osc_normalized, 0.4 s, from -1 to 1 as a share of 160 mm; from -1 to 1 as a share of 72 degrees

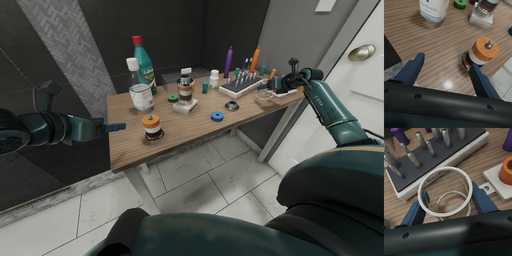R 553 -642 81, 83 -14 -55, -17 -99 -1, 70. L 492 87 113, 61 -56 -56, -67 -75 1, 80. Base. Head -23 42. Camera 107 -32 372, 69 -29 -67, -38 -92 0

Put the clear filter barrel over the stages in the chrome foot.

[-0.081, 0.580, 0.184, 0.002, -0.002, 0.152, -0.13, 0.000, 0.000, 0.000, 0.000, 0.000, 0.000, -0.45, 0.000, 0.000, 0.000, 0.000, 0.000]
